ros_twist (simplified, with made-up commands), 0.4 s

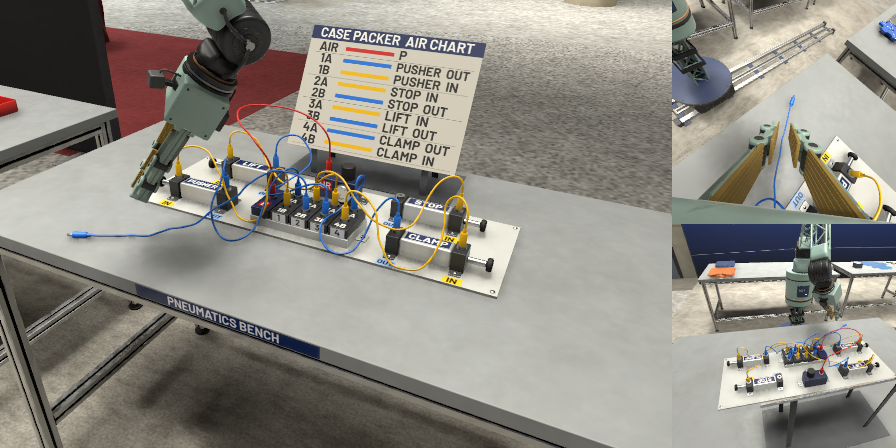R 818 -41 124, -22 51 -83, 79 59 15, 21. Camera 128 -725 567, 80 34 -49, 41 -91 3

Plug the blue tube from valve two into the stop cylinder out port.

twist: {linear: {x: -0.028, y: 0.106, z: -0.079}, angular: {x: 0.16, y: 0.44, z: -0.32}}
gripper: {position: 0.021}
